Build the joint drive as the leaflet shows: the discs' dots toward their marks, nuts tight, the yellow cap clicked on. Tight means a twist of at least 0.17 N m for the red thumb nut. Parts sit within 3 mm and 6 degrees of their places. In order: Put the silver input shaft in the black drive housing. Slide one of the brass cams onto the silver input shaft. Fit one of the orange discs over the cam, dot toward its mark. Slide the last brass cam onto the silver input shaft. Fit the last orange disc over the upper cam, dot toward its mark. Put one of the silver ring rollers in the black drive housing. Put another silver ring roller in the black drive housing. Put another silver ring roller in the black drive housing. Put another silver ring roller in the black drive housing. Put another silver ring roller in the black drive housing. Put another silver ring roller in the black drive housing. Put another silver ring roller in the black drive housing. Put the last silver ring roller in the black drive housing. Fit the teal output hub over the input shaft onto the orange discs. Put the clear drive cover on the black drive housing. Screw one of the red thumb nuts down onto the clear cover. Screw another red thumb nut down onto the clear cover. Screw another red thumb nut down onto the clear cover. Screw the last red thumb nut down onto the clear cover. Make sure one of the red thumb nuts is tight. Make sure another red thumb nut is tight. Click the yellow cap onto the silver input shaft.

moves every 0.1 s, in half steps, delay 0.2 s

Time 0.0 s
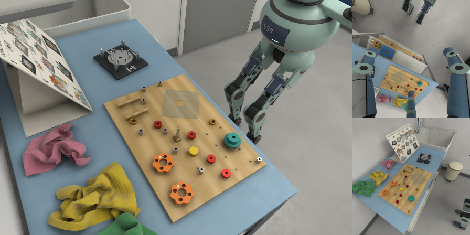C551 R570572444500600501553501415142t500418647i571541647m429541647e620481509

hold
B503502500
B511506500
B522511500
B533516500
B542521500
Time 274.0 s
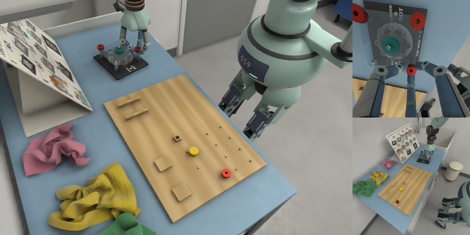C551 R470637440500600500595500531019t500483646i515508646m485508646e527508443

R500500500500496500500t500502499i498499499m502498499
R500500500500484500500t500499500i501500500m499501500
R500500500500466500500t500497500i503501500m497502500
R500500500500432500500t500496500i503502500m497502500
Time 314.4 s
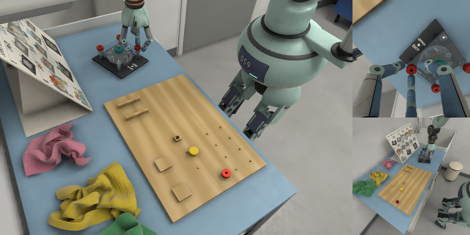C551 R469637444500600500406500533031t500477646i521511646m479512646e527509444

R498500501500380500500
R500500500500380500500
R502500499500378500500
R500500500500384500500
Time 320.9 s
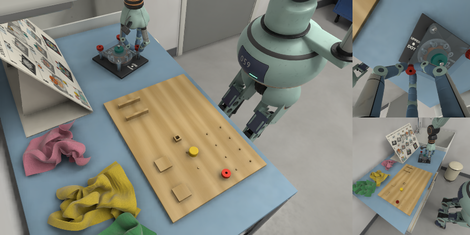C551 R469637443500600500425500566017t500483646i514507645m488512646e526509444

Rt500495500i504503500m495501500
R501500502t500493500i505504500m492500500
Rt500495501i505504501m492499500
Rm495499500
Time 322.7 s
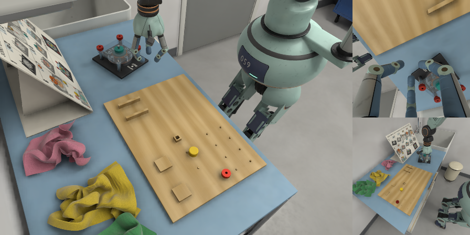C551 R483631420500600501406499534036t500474647i522513647m477513647e536502435

R553510407497456499500
R554510409498456501500
R554508406500456500500
R554508406499456498500
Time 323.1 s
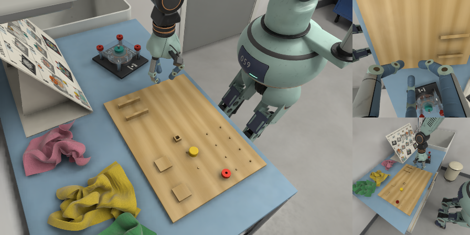C551 R494633400500600501400500501036t500474647i522513647m477513647e541501426

R553510407499456498500
R554510409497456499500
R555510408497456499500
R554508406499456498500
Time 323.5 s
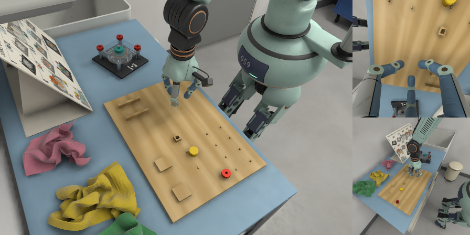C551 R506635380500600501405500468036t500474647i522513647m477513647e545503416

R554508409499458498500
R554510409497456499500
R553510407498456501500
R553510407500458500500
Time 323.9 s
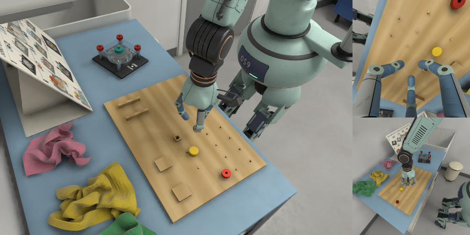C551 R518637360500600501421501439036t500474647i522513647m477513647e550507405

R554510409499456498500
R551508412499458498500
R544510425497464499500
R535512438498472501500
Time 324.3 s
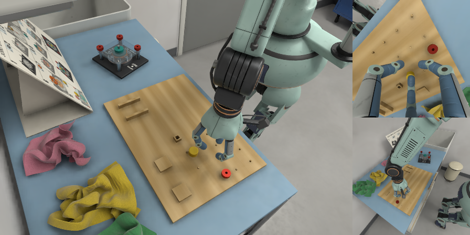C551 R529640340500600501445501417036t500474647i522513647m477513647e555512394

R521514462500482500500
R510516484499492498500
R503510494
hold
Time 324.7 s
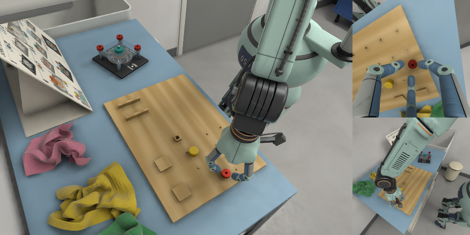C551 R536642328500600501461501408036t500474647i522513647m477513647e558518386

hold
hold
R498510501
R498520501
R498522501
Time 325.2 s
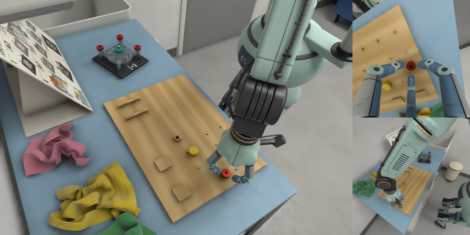C551 R536643328500600501461501408036t500474647i522513647m477513647e558519386

R498518501
hold
hold
R500500500
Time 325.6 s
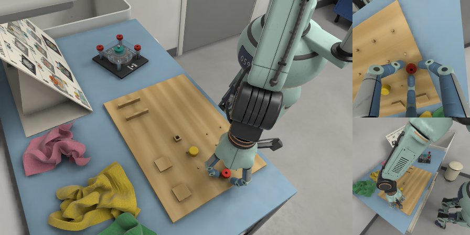C551 R536647328500600501461501408036t500474647i522513647m477513647e557522384

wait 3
Rt500513500i490494500m510494500
hold
Rt500509500i492495500m508495500
Rt500504498i495497498m505497498
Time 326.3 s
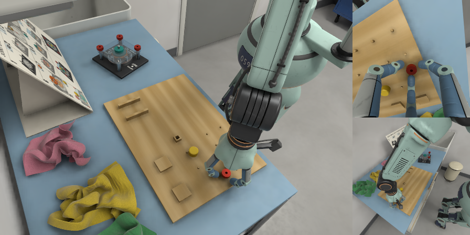C551 R536648328500600501461501408033t500476647i521512647m479512647e557522384

Rt500506496i491495495m509495495
Rt500508495i490494494m510494494
hold
hold
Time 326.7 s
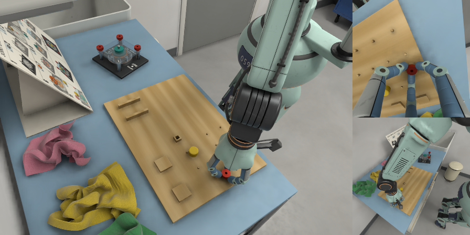C551 R536648328500600501461501408020t500483647i516509647m484509647e557522384

Rt500507497
Rm508495496
hold
R498490501501498502500
R496476505
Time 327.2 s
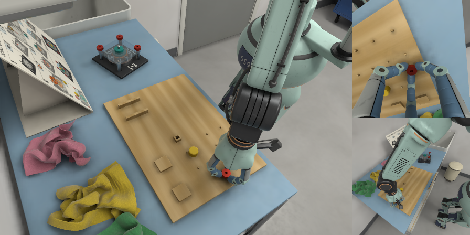C551 R536648328500600501461501408019t500483646i515509647m485509646e557522384

R483468523500488500500
R461470550500474500500
R441478569500464500500
R431486579500458500500
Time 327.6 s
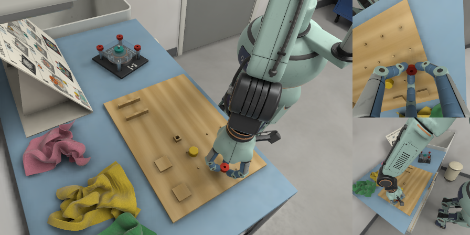C551 R533643332500600501467501406019t500483646i515509646m484508646e557519387

R429490585500454500500
R431490584500454500500
R429490585500454500500i492493495m509496495
R429490585501454502500
